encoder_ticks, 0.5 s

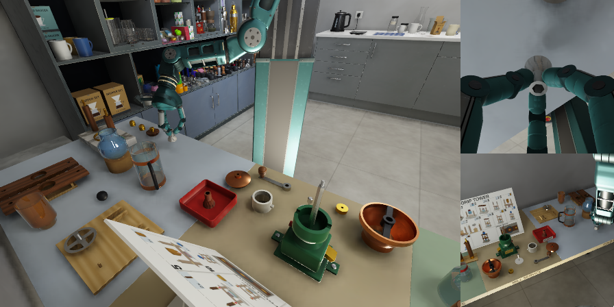R joints 80 15 69 41 -70 99, 224 -401 82, 3 -6 -100, -99 16 -4, 12, tips 0 -13 152, 13 7 152, -13 8 152. Torso joints 836. Base. Camera 873 -66 447, -81 -15 -56, -16 99 -3
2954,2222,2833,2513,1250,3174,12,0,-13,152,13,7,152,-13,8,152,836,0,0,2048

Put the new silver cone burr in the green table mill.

2818,2016,3185,2559,1233,3129,0,0,1,144,-5,-3,140,6,-3,140,836,0,0,2048
